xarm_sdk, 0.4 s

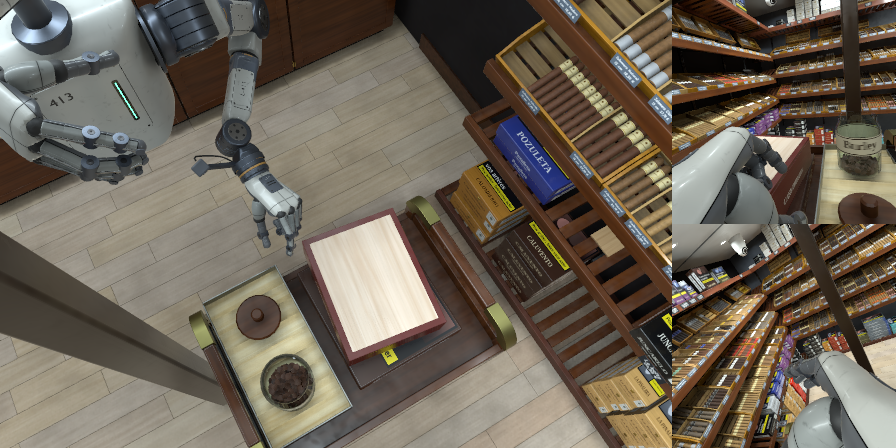R 332 58 647, 14 92 -36, 99 -14 1, 96, tips 15 -12 123, 21 106 124, 4 106 125, -13 107 122, -28 104 102. L 347 166 119, 62 -29 -73, -75 -48 -45, 28, tips 15 -17 124, 15 -77 125, 6 -43 74, -10 -40 66, -22 -39 59. Camera 709 93 1102, -33 18 -93, 49 87 0
right.set_servo_cartesian([331.8, 57.8, 647.5, 177.6, -69.0, 84.0])
right.set_gripper_position(850)
right.move_thumb(14.9, -12.0, 123.1)
right.move_index(21.1, 105.6, 124.2)
right.move_middle(3.9, 106.3, 125.3)
right.move_ring(-12.5, 106.7, 121.6)
right.move_little(-28.1, 104.3, 102.2)
left.set_servo_cartesian([347.1, 165.6, 118.8, -148.0, -31.1, -75.3])
left.set_gripper_position(247)
left.move_thumb(15.1, -17.1, 124.3)
left.move_index(15.1, -76.6, 125.1)
left.move_middle(6.2, -43.4, 74.4)
left.move_ring(-9.7, -40.0, 65.8)
left.move_little(-21.5, -38.9, 59.4)

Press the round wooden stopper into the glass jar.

right.set_servo_cartesian([332.1, 57.9, 647.1, 177.7, -69.1, 84.0])
left.set_servo_cartesian([377.6, 119.0, 114.0, -163.9, -37.2, -60.2])
left.set_gripper_position(251)
left.move_thumb(15.2, -16.7, 124.3)
left.move_index(15.0, -76.8, 125.1)
left.move_middle(6.2, -43.4, 74.7)
left.move_ring(-9.8, -40.1, 65.6)
left.move_little(-21.4, -39.1, 59.5)
